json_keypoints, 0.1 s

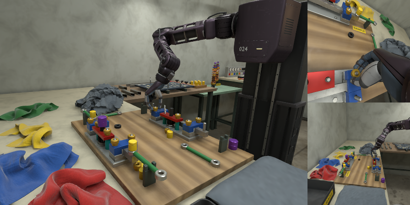R 391 -249 89, -15 13 -98, 76 -62 -20, 19, tips 12 21 105, 20 52 105, 5 52 105, -9 36 47, -18 35 43. Base. Camera 873 404 319, -57 -78 -25, -81 58 3
{"arm": {"points": [408.7, -264.7, 206.2, 376.3, -236.8, 92.4, 405.6, -260.9, 84.7], "thumb": [12.3, 20.8, 104.7], "index": [20.0, 52.4, 105.3], "middle": [5.0, 51.9, 105.3], "ring": [-8.7, 36.0, 46.8], "little": [-18.3, 35.0, 43.1]}, "base": [0.0, 0.0, 0.000]}

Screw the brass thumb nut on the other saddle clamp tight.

{"arm": {"points": [414.3, -252.4, 206.5, 368.1, -242.7, 93.8, 412.0, -251.2, 84.4], "thumb": [12.2, 17.6, 104.7], "index": [19.8, 56.2, 105.2], "middle": [5.0, 55.1, 105.2], "ring": [-9.0, 35.4, 47.1], "little": [-17.7, 34.2, 42.9]}}
